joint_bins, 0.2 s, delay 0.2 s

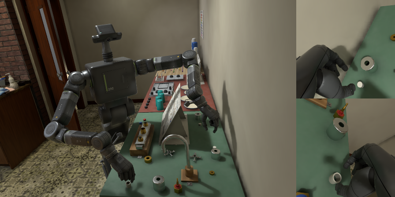R joints 40 37 -50 91 45 -58 12, 529 -168 51, 0 0 -100, 88 47 0, 21, tips 15 22 124, 15 73 126, 6 44 74, -10 40 66, -22 39 59. L joints 101 53 -124 95 -126 50 -100, 551 335 141, 0 0 -100, -95 -30 0, 18, tips 15 -24 124, 15 -70 125, 6 -43 74, -10 -41 66, -21 -39 60. Torso joints 375. Base. Camera 1289 -378 747, -84 41 -36, 47 88 -11

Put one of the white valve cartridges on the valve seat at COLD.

128 128 128 128 128 129 128 57 128 128 128 128 128 128 128 128 128 128 128 128 128 128 128 102 125 140 112 113 117 131 49 128 128 128 128 128 128 128 128 128 128 128 128 128 128 128 129 128 128 128
